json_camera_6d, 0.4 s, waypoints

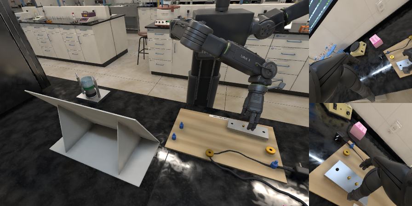R 395 73 638, 5 80 60, -45 56 -70, 74, tips 13 -4 104, 20 83 105, 6 83 105, -9 34 55, -18 33 50. L 588 -168 488, 4 80 60, 10 -60 79, 81, tips 13 10 103, 18 -89 104, 3 -90 105, -11 -90 102, -24 -88 86. Base. Camera 1424, -5 -80 -60
{"right": {"position": [0.395, 0.073, 0.638], "rotation": [0.890, 0.240, -0.387, -0.453, 0.555, -0.698], "gripper": 0.074, "thumb": [0.013, -0.004, 0.104], "index": [0.020, 0.083, 0.105], "middle": [0.006, 0.083, 0.105], "ring": [-0.009, 0.034, 0.055], "little": [-0.018, 0.033, 0.050]}, "left": {"position": [0.588, -0.168, 0.488], "rotation": [-0.994, -0.028, 0.109, 0.104, -0.603, 0.791], "gripper": 0.081, "thumb": [0.013, 0.010, 0.103], "index": [0.018, -0.089, 0.104], "middle": [0.003, -0.090, 0.105], "ring": [-0.011, -0.090, 0.102], "little": [-0.024, -0.088, 0.086]}, "base": [0.000, 0.000, 0.000]}

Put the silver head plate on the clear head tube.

{"right": {"position": [0.396, 0.107, 0.664], "rotation": [0.894, 0.234, -0.382, -0.446, 0.551, -0.705], "gripper": 0.074, "thumb": [0.013, -0.004, 0.104], "index": [0.020, 0.083, 0.105], "middle": [0.006, 0.083, 0.105], "ring": [-0.009, 0.034, 0.055], "little": [-0.017, 0.033, 0.050]}, "left": {"position": [0.588, -0.168, 0.488], "rotation": [-0.994, -0.027, 0.110, 0.104, -0.602, 0.791], "gripper": 0.081, "thumb": [0.013, 0.010, 0.103], "index": [0.018, -0.089, 0.104], "middle": [0.003, -0.090, 0.105], "ring": [-0.011, -0.090, 0.102], "little": [-0.024, -0.088, 0.086]}, "base": [0.000, 0.000, 0.000]}
